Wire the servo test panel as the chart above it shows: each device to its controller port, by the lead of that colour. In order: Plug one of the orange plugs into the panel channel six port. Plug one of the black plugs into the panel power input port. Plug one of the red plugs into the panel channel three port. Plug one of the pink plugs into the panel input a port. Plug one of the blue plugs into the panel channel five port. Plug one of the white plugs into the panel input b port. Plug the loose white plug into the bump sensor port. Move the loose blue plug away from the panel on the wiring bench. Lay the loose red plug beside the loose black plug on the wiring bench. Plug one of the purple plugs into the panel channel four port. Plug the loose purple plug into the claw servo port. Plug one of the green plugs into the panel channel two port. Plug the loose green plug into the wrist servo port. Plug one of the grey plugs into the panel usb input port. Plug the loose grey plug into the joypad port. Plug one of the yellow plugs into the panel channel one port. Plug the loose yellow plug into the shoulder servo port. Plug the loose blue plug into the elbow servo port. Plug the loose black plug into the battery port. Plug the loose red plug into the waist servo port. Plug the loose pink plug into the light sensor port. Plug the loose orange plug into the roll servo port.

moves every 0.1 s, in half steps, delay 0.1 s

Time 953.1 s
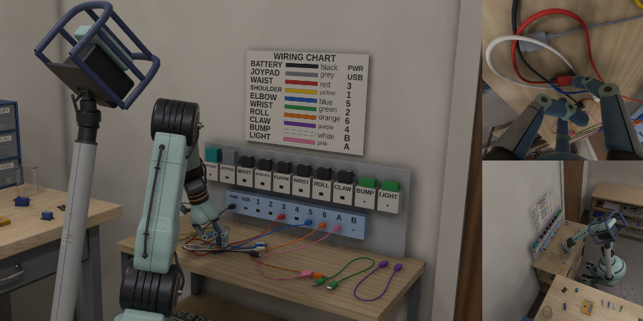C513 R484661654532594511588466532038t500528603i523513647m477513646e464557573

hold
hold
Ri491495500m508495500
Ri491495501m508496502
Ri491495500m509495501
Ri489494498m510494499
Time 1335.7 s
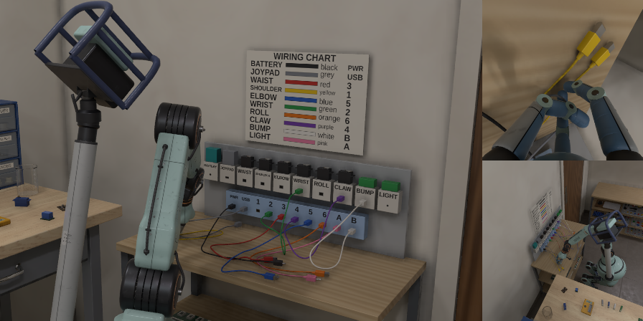C513 R449664683478587543459452577017t500528602i509505647m491505647e465561584

R494500489497496500500
R495500490499496502500t500500498
R495500490500496500500
R495500490500496500500
R495500490500496500500
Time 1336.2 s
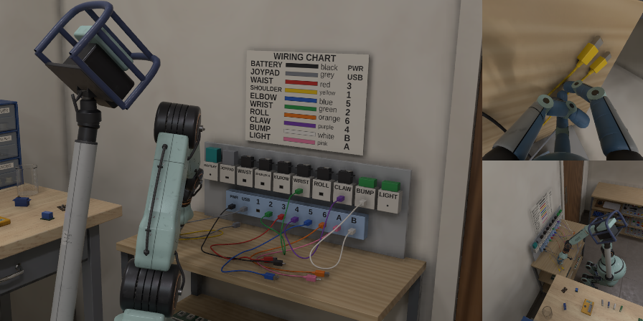C513 R447664680476588541456452576017t500528601i509505647m490505647e465560583

R495500490500496500500
R494500489500496500500t500500501
R494500489500496500500
R494500489500496500500t500500502
R495500490500496500500
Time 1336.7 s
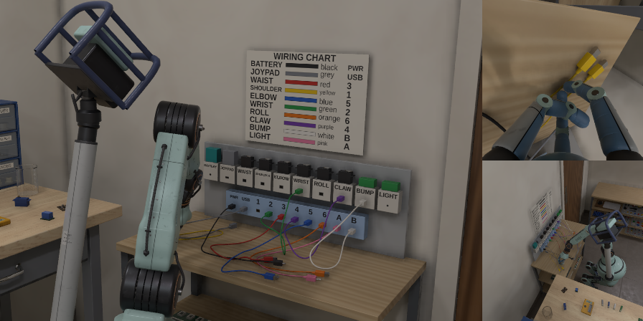C513 R446664677474588541454452575018t500529602i509505647m489505647e464560581

R495500490500496500500
R494500489500496500500t500500498
R494500489500496500500
R495500490500496500500
R495500490500494500500
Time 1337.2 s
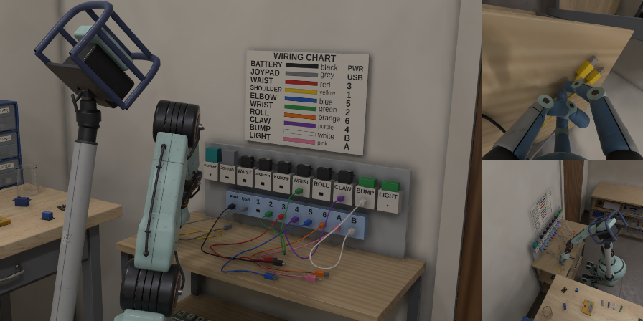C513 R444664675473588540451452573018t500529600i509505647m489505648e464559579

R495500490
R494500489500496500500t500500501
R494500489500496500500t500500502
R494500489500496500500
R494498489500496500500
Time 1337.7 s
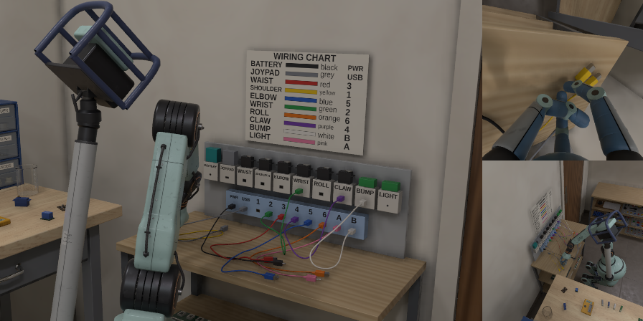C513 R443664672471588539449452571018t500529602i509505647m488505648e464558577

R500500500500500500500
Rt500500499
Rt500499498
hold
hold
hold
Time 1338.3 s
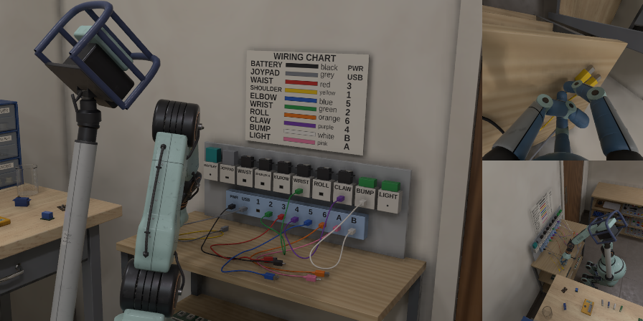C513 R443664672471588539449452571017t500528600i509505647m489505648e464558577

Rt500500501
R497498497500498497500t500501501
R495498493500496497500t500501502
R495500490
R495502488498496499500
R500500503500500500500t500500499
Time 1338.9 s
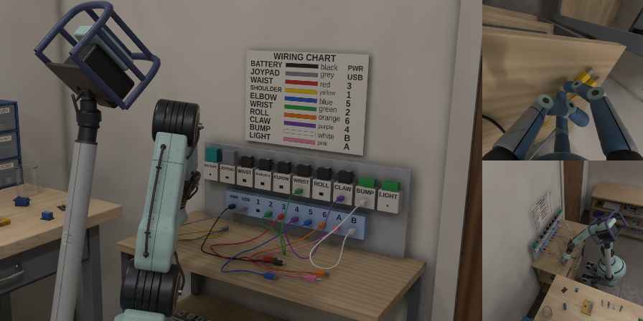C513 R443663670471588538447453570019t500528603i509505647m487505648e464558576

Rt500499498
hold
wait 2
Rt500500501
R502500504t500501501
R511498515500502500500t500501502
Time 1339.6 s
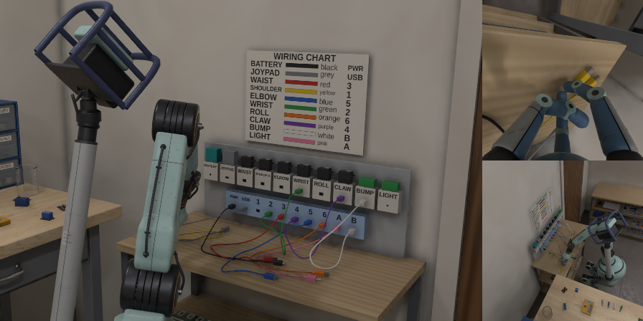C513 R443663671471588538447452570017t500528601i509505647m489505648e464558577

R522498527500506500500
R526496531500506500500
R523496528500504500500t500500498
R513498516t500499498
hold
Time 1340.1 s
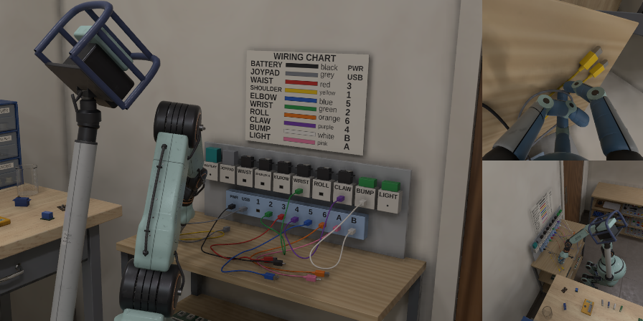C513 R448662678473588539450452572017t500528601i509505647m491505647e465560581

hold
R500500500
Rt500500501i498499500m502499500
Rt500501501
Rt500501502
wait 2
Rt500500498
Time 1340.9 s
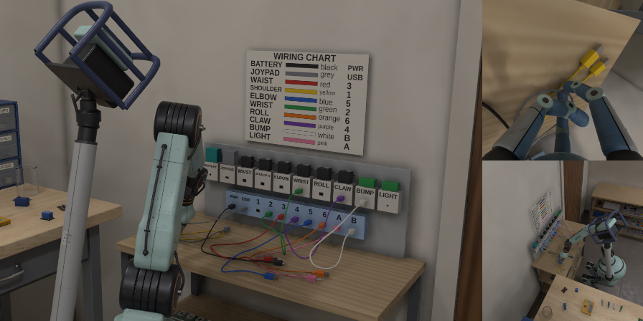C513 R448662678473588539450452572016t500529602i509504647m491504648e465560581

Rt500499498m502500499
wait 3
R500490503500502500500
R503478505500504500500t500501501
R504464511500506500500
R504454514500508500500t500501501
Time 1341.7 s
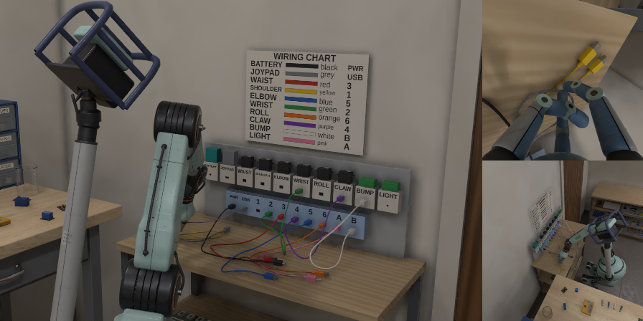C513 R449659679474588540452452573015t500528601i508504647m491504647e465559580

R504446517500508500500t500500501
R504442517500508500500t500500499
R504442517500510500500t500499498
R504440517500510500500
R506442518500508500500
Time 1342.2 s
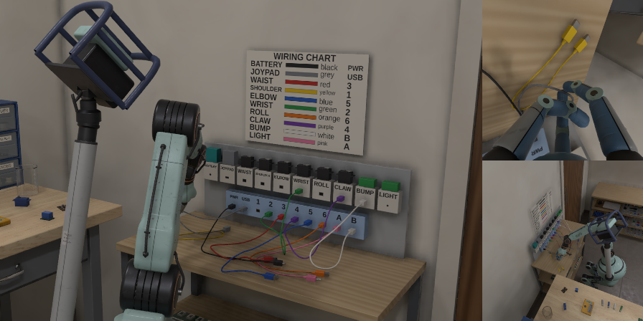C513 R450644683477588542458452577015t500528601i508504647m491504647e464558576

R506444521500508500500
R509448526500508500500t500500501
R511450530500508500500
R512452535500508500500t500501502
R512454535501506498500
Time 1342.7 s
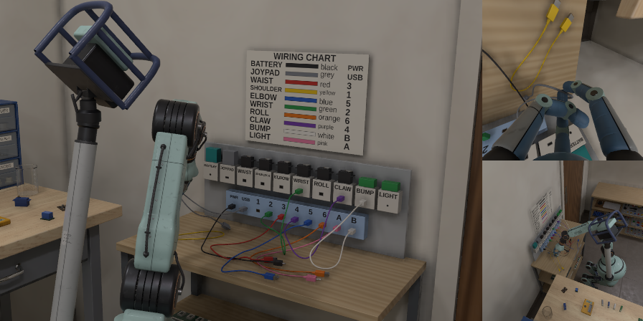C513 R452629690480588543464453580015t500528601i508504647m491504647e464559579

R513456537501506498500
R514456539502508501500t500500499
R514458539502508501500t500499498
R512462535500506500500
R511472533500504500500
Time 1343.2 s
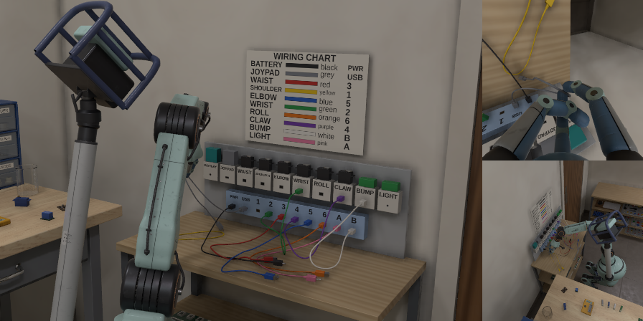C513 R456618700483588545469452582016t500528601i508504647m491504647e464561585

R511480533501504498500
R512484532501504498500t500500501
R511486530500504500500
R511488530502504501500t500501502
R509488526502504501500
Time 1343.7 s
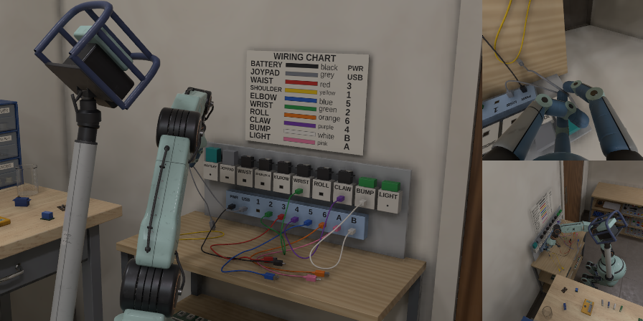C513 R459612709485588545472453584015t500528601i508504647m491504647e464567596

R507490519
R505494512501502498500t500500498
R502498507
hold
hold
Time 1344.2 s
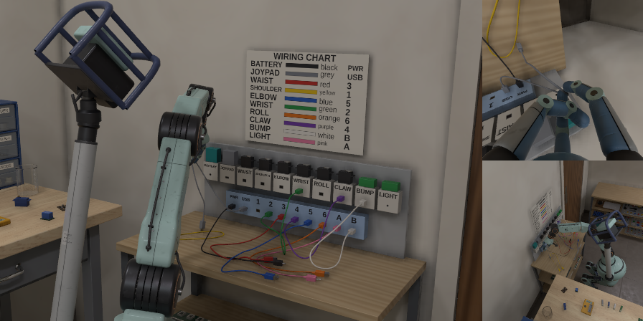C513 R460610713486588546474452584016t500528601i508504647m491504647e464569599

hold
R503496500500506500500t500500501
R506492500500512500500t500500502
R510488501500518500500t500500502
R513486500500524500500
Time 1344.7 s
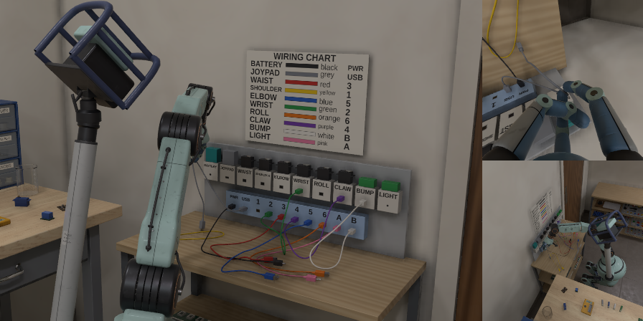C513 R461609713489588547479452585016t500528601i508504647m491504647e464568599

R514486502500526500500
R514484502500526500500t500500498
R514484502500526500500
R514486502500526500500
R511488502500522500500
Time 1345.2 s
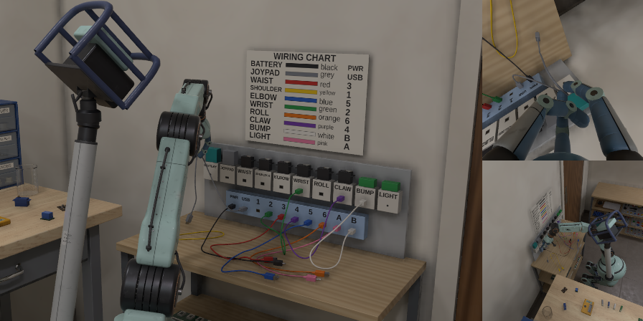C513 R466605714500588548501452588016t500528600i508504647m491504647e463569599

R507492501500514500500
R504496501t500500501
R502498501500502500500t500500502
hold
hold
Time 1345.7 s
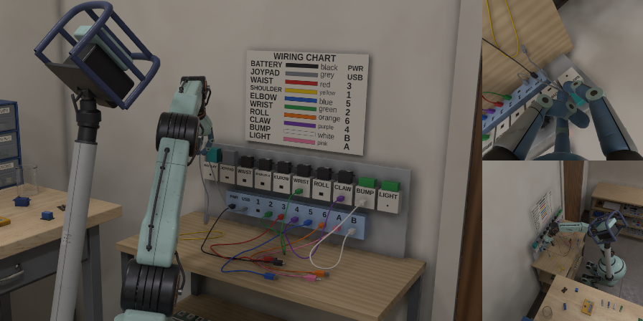C513 R468603714504588548509452587016t500528601i508504647m491504647e463569600

hold
Rt500500498
hold
hold
hold
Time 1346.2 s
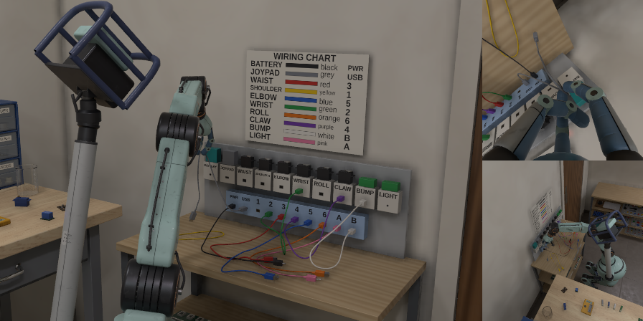C513 R467603714504588548509452587016t500528600i508504647m491504647e463569600

hold
Rt500500501
Rt500500502
Rt500500502
hold
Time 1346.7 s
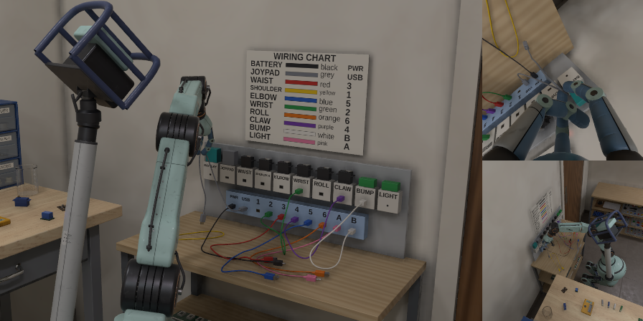C513 R467603714504588548509452587016t500529601i508504647m491504647e463569600

hold
Rt500500498
hold
hold
hold
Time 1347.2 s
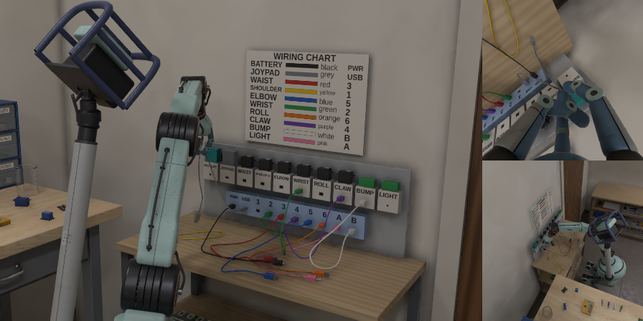C513 R467603714504588548509452587016t500528600i508504647m491504647e463569600

hold
Rt500500501
Rt500500502
hold
hold
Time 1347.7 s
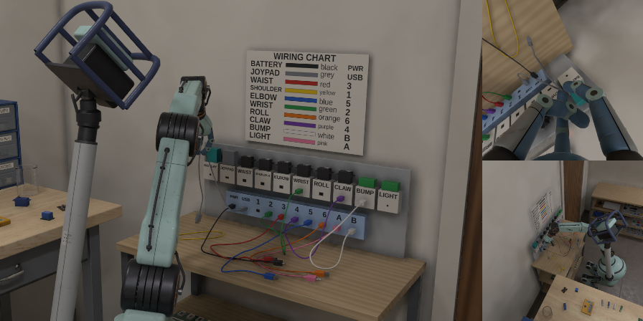C513 R467603714504588548509452587016t500529601i508504647m491504647e463569600

hold
Rt500500498
hold
hold
hold
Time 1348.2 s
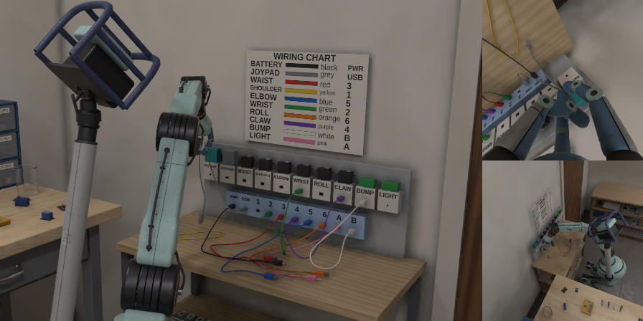C513 R467603714504588548509452587016t500528600i508504647m491504647e463569600

hold
Rt500500501
Rt500500502
hold
hold
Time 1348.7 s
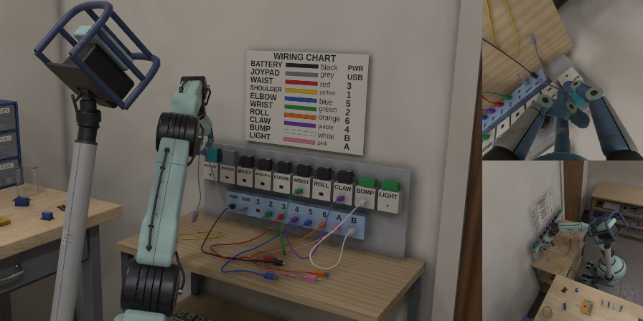C513 R467603714504588548509452587016t500529601i508504647m491504647e463569600

hold
Rt500500498
Rt500499498
hold
hold
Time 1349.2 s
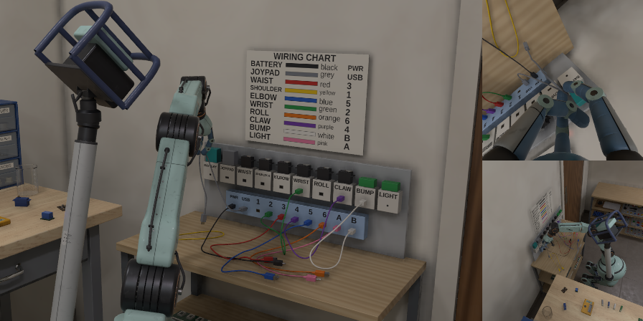C513 R467603714504588548509452587015t500528600i508504647m491504647e463569600

hold
Rt500501501
hold
Rt500501502
hold
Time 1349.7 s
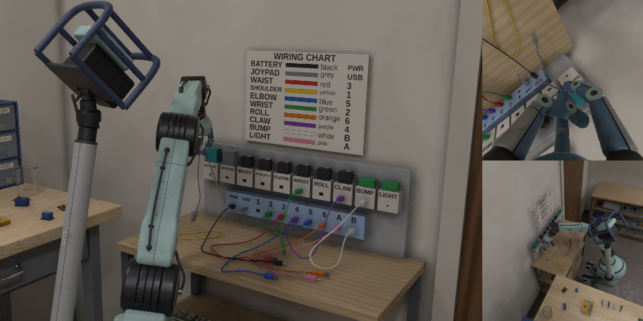C513 R467603714504588548509452587016t500528601i508504647m491504647e463569600

hold
Rt500499498
hold
hold
hold
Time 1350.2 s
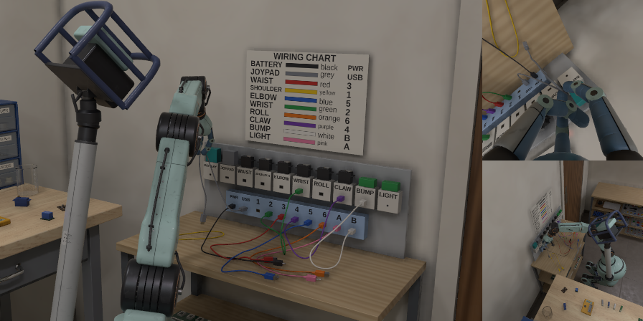C513 R467603714504588548509452587015t500528600i508504647m491504647e463569600

hold
Rt500500501
hold
Rt500501502
hold
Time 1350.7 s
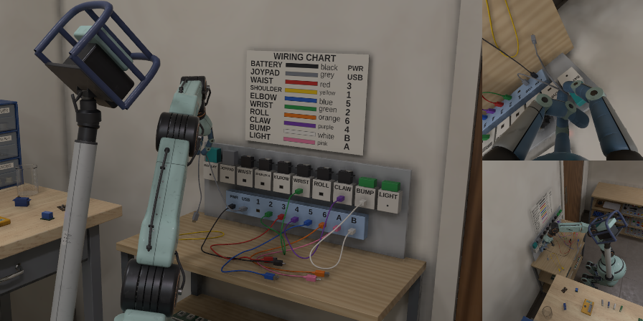C513 R467603714504588548509452587015t500528601i508504647m491504647e463569600

hold
R502502504t500500498
R505502507
R506504511
R508504512
